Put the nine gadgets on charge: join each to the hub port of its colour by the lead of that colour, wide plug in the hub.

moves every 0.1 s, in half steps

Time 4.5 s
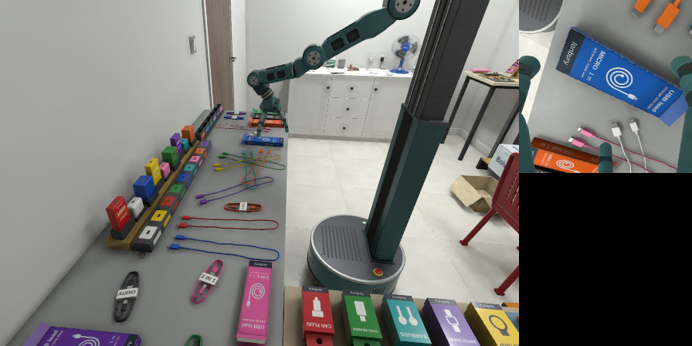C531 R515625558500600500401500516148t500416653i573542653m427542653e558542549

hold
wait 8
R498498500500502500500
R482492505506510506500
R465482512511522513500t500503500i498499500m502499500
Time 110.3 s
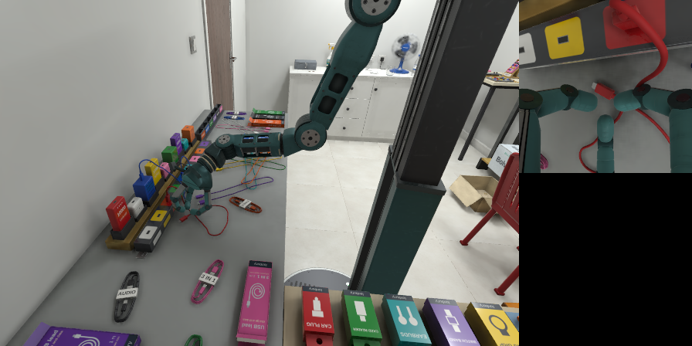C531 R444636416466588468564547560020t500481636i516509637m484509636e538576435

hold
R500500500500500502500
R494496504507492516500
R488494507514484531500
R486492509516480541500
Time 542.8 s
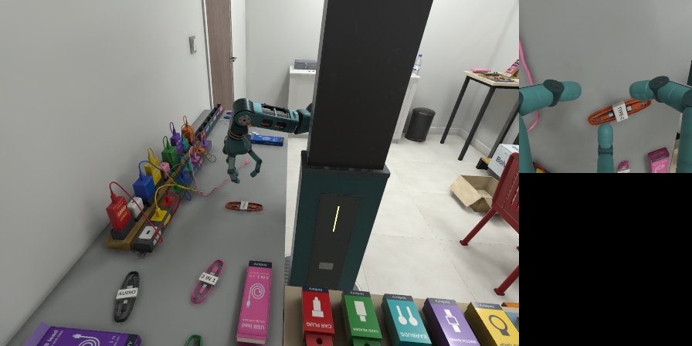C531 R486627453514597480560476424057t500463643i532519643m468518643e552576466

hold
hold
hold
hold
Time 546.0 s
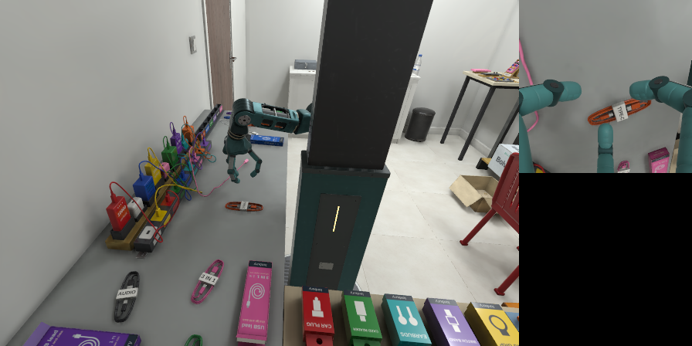C531 R486627453514597480560476424057t500463643i532519643m468518643e552576466

hold
hold
hold
hold
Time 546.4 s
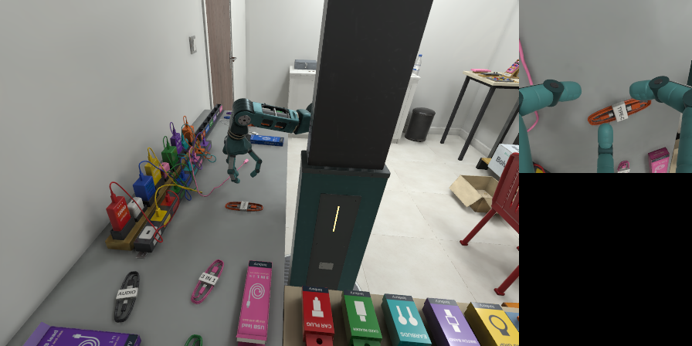C531 R486627453514597480560476424057t500463643i532519643m468518643e552576466

hold
hold
R499500522508514498500
R499502546520530495500t500502497i498499496m502499496
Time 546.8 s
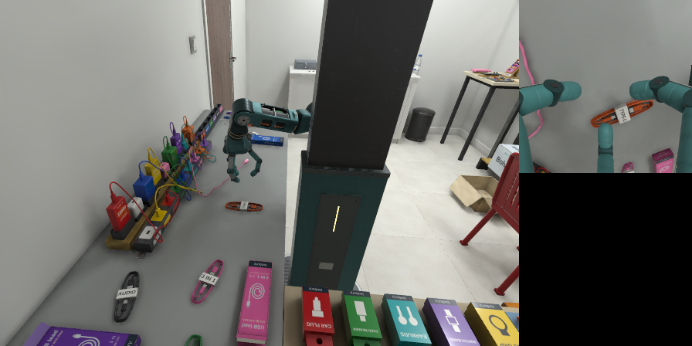C531 R486627455514598483554478419057t500463643i532519643m468518643e552576466

R496502572532548494500t500504496i499499500m501500500
R497502588540560496500t500508497i491495497m509495497
R500500598544566499500t500500499i498499497m501499497
R500498600548564503500t500504497i495497495m505497495
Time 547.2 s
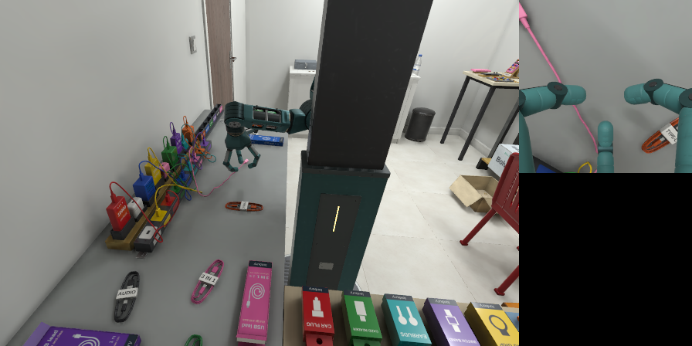C531 R486628474513599504516502401046t500468640i527515639m473515639e546575466

R502500602550562505500t500507497i494496496m506497496
R504502602552558507500t500509497i492496498m508496498
R508510600553554509500t500507499i495497499m505497499
R510520596551550509500t500505500i495497500m505497500
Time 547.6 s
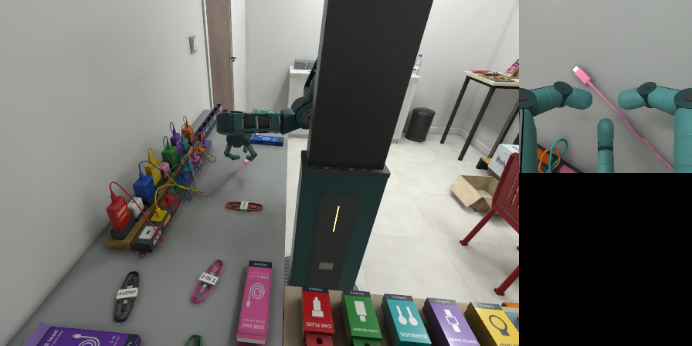C531 R487629496516593534475537410030t500476636i520512636m480512637e539573467

R508532572536536506500t500505500i496498500m504497500
R507540544518520503500t500503500i496498500
R505530518506508502500t500503500
R502512506502502500500t500504497i493496495m508496495
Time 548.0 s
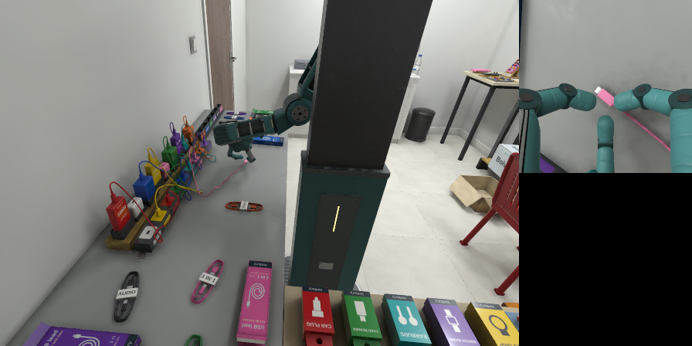C531 R488635504520588543462547420022t500481637i516509636m484509637e533570468

Rt500510494i486492490m515492490
Rt500501499i498499499m502499499
Rt500498503i505503504m495503504
Rt500495504
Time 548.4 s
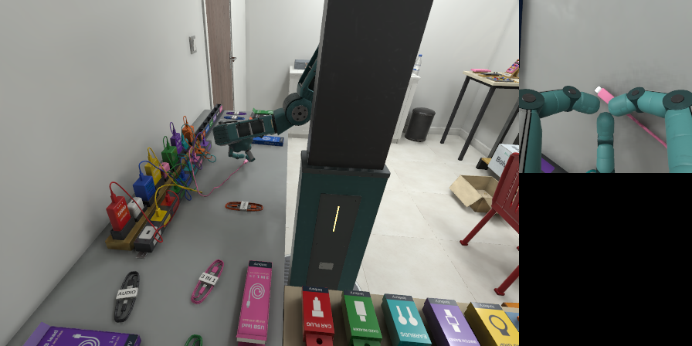C531 R488635504520588543463547420014t500483636i513507634m487507635e532570468

Rt500495502i507504503m492504503
hold
Rt500497500
hold
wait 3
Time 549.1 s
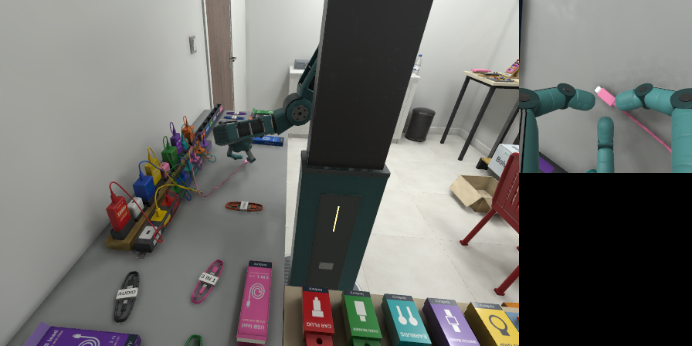C531 R488635504520588543463547420025t500479637i518510636m482511637e532570468

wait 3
R498510498t500502500i499500500m501499500
R494518498500502500500t500504498i496498498m504498498
R492524498t500502500i499500500m501499500
R492522498t500503499i496498498m504498498
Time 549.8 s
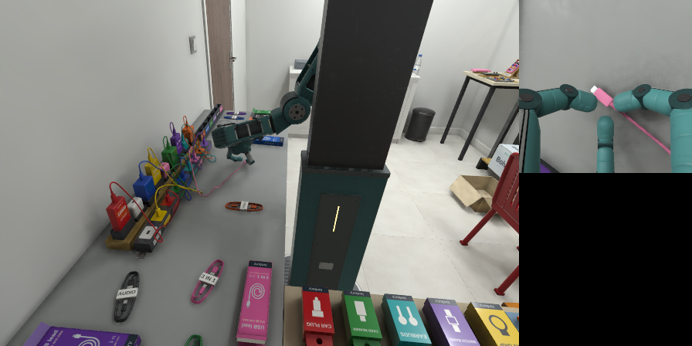C531 R487638504520588543462547420020t500482636i516509635m484509636e529569468

R496518498t500500501i500500501m500500501
R498514498t500501499i498499499m503499499
R500510500t500499500i501501501m499500501
R500508500t500500501
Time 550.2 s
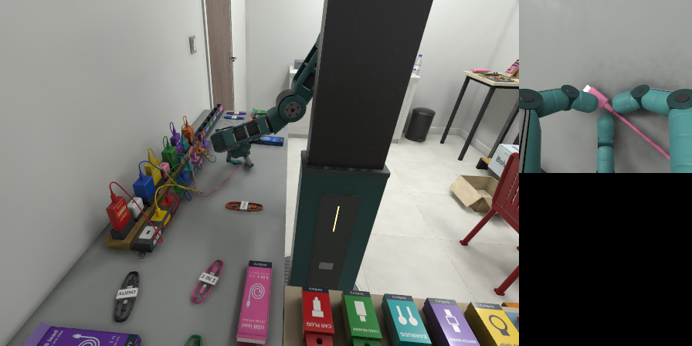C531 R487641504520588543462547420018t500482635i515509635m485509636e526567468

hold
R500502500t500502501i498499501m502499501
Rt500505500i497498501m504498501
Rt500505500
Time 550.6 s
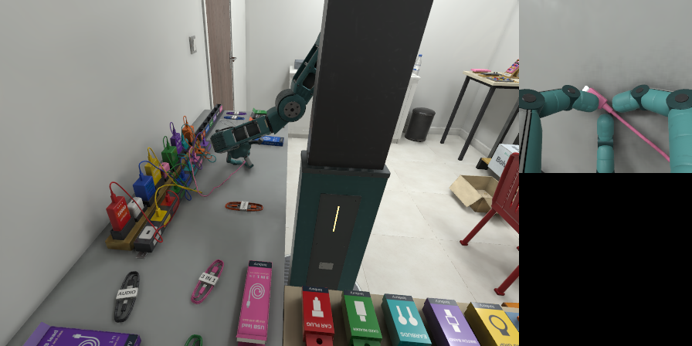C531 R487642504520588543462547420018t500483637i515509636m485509636e526567468

R502502502502500498500t500505500i496498500m504497500
Rt500504500i496498500m505497500
Rt500505500i496498500
Rt500505500i496498500m505497500
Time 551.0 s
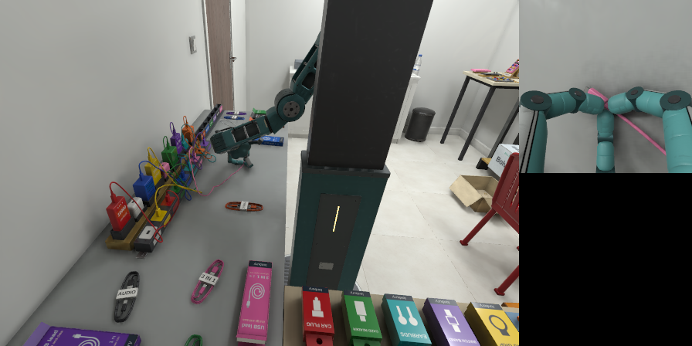C531 R487642504521588543462548421005t500490637i510506637m491505637e525567468

Rt500505500i500500499m501500499
Rt500501500i499499499m502499499
Rt500502498i495497496m505497495
Rt500504496i492495494m509495493
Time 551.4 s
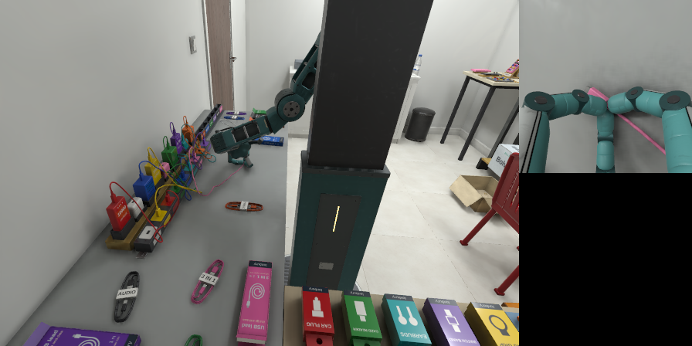C531 R487642504521588543462548421004t500492636i510506637m491505638e525567468

Rt500505496i490494493m511494492
R500502500t500503498i492495494m509495494
Rt500504498i491495494m509495493
Ri491495493m510494492
hold
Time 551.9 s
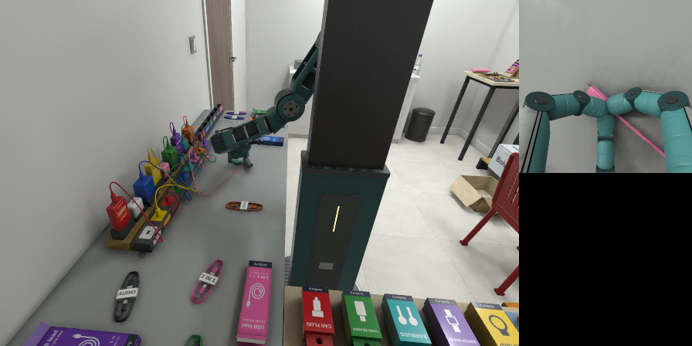C531 R487642504521588543462548421001t500494634i509505637m492505637e525566468

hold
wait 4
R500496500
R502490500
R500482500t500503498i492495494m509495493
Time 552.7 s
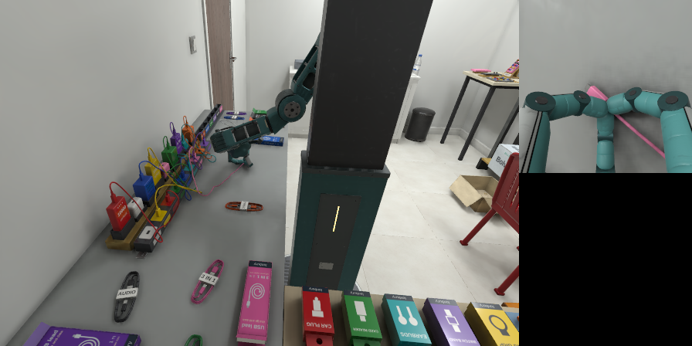C531 R487641504521588543462548421001t500494634i509505637m492505637e526567468

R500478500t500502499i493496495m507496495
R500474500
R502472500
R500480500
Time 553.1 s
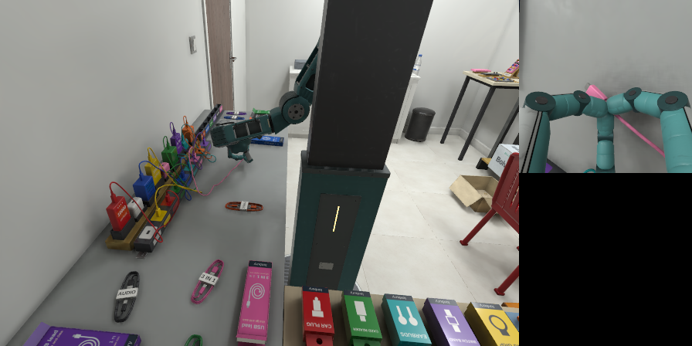C531 R487635504521588543462548421001t500494635i509505637m492505637e529569468

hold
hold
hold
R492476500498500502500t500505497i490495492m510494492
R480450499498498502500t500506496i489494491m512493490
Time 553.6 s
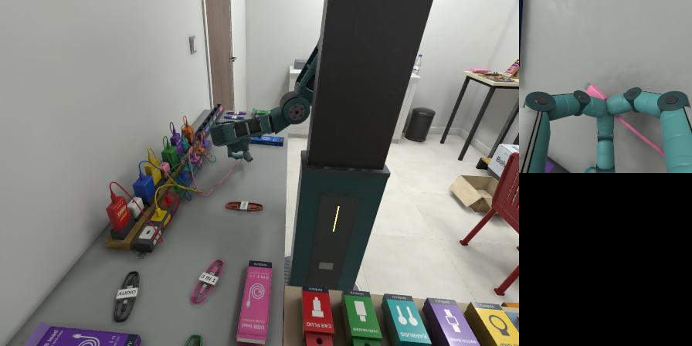C531 R486634504520588543462548421001t500494635i509505637m492505637e530569468

R452430497494494504500
R421424493490492507500
R403422490484492509500
R399426486482494509500
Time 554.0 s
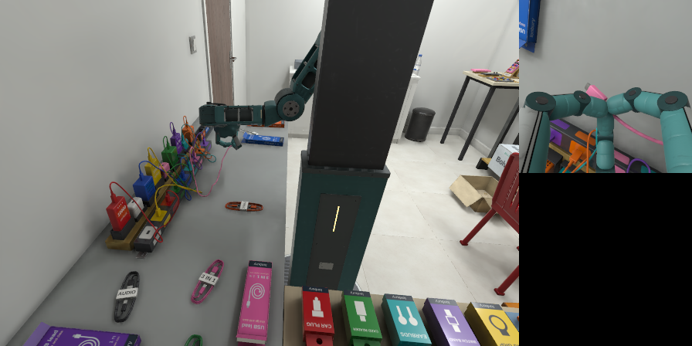C531 R472619502514592538464540416001t500494634i509505637m492505637e523565468

R399432482479498511500
R399436478475500515500
R402438474469506518500
R404444467463510520500t500506496i488493490m513493490
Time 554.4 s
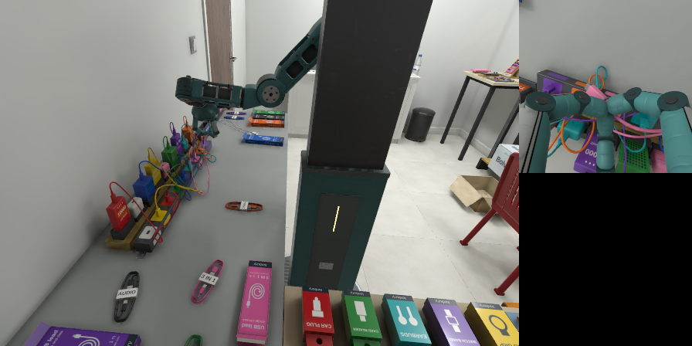C531 R451605497505598521461521410001t500494635i509505637m492505637e507554470

R410456459455520525500
R417470451449532525500t500507495i486492489m514492488
R431482446447544525500t500508494i485491487m516491486
R443490447449554523500t500509493i484491486
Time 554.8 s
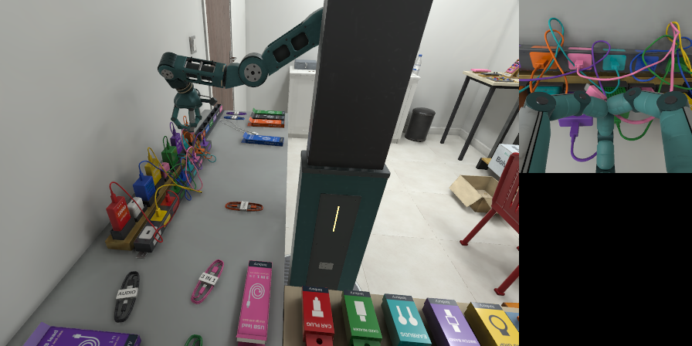C531 R434598487489599488442484420001t500494635i509505637m492505637e496540475

R457498448451562521500
R465502448457566517500
R473508447463570516500
R477508447471572516500
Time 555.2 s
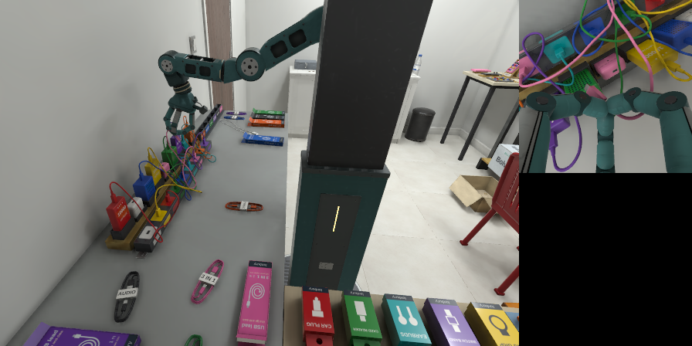C531 R425598476466589470419456462000t500494634i509505637m492505637e495539478

R485504449483570523500
R491498452496568530500
R500500462509562544500
R496504472517552553500
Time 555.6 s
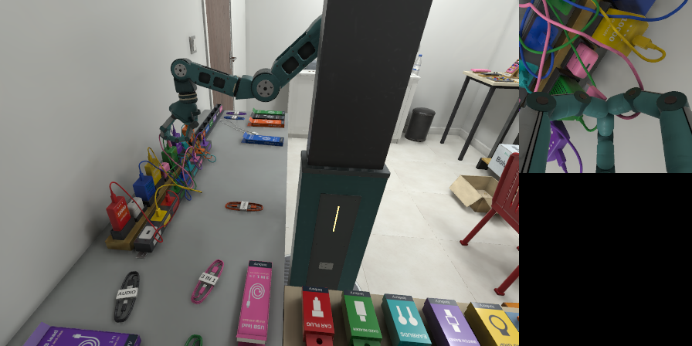C531 R421598467438577489422437503000t500494634i509505637m492505637e508555472

R481528485521536549500
R464554496516522539500t500508495i486492488m516491487
R464566502509508522500t500509493i484491486m517490485
R476562503
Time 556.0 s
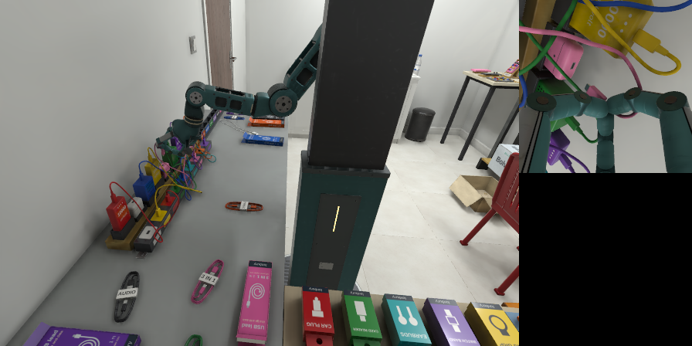C531 R416606465419558510443418508000t500494635i509505637m492505637e518562466

R488538503t500509493
R498516502500500500500
Rt500508494i486492488m515491487
Rt500506496i488493490m513493490
